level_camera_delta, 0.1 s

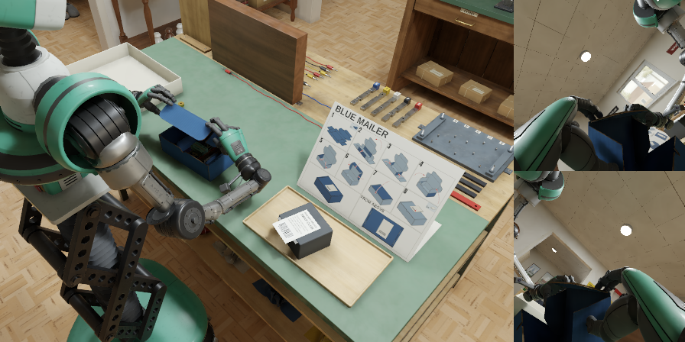R -136 864 1032, -55 28 79, -21 -96 19, 45, tips 16 23 124, 25 83 125, 6 82 125, -10 40 61, -21 40 55. L -294 865 1162, 87 29 -40, -23 95 20, 74, tips 15 2 124, 24 -86 125, 6 -88 125, -10 -40 66, -21 -39 59. Base. Camera 1847, 0 71 71, 100 0 0

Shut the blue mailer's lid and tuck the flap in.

R499509497503498495504t499493501i499497500m500499500r500501498l500501498 L497507497506504498445t503454494i499519499m500518497r500500497l501500497 B500500500
